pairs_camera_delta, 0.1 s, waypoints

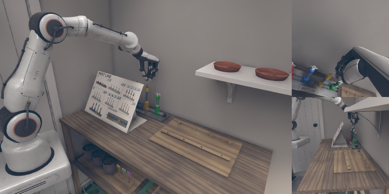R 16 -131 1188, 9 87 49, 74 -39 55, 4, tips 21 53 176, 33 76 177, 9 81 178, -14 60 82, -31 58 74. Base. Camera 639, 2 -91 -41

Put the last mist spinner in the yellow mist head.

position x=-8 y=+20 z=+20 rotation rx=+0.0 ry=+3.8 rz=+1.9 grip=-4 thumb thumb_x=+0 thumb_y=+6 thumb_z=-2 index index_x=+0 index_y=-1 index_z=-1 middle middle_x=+0 middle_y=-5 middle_z=-2 ring ring_x=+0 ring_y=+0 ring_z=-2 little little_x=+1 little_y=+0 little_z=-1 | base forward=+0 left=+0 turn_left=+0.0
